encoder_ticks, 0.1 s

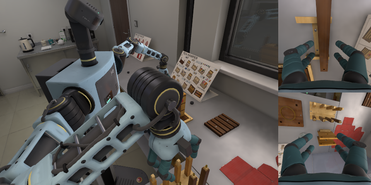R joints 106 78 -75 116 106 -101 -6, 412 -298 405, 19 15 -97, 64 73 24, 59, tips 18 -38 131, 19 38 131, -19 38 131, -19 -38 131. L joints 70 95 -105 68 -74 58 9, 283 672 67, 0 0 -100, 76 65 0, 53, tips 19 35 131, 19 -35 131, -19 -36 131, -19 35 131. Torso joints 782. Base. Camera 403 -534 753, -23 81 -54, 97 22 -9
3253,2932,1193,3371,3259,899,1984,59,18,-38,131,19,38,131,-19,38,131,-19,-38,131,2844,3125,850,2825,1209,2711,2150,53,19,35,131,19,-35,131,-19,-36,131,-19,35,131,782,0,0,2048

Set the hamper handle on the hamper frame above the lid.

3253,2932,1193,3371,3260,899,1984,59,18,-37,131,19,38,131,-19,38,131,-19,-38,131,2834,3112,836,2814,1225,2691,2144,48,19,30,131,19,-30,131,-19,-31,131,-19,30,131,782,0,0,2048
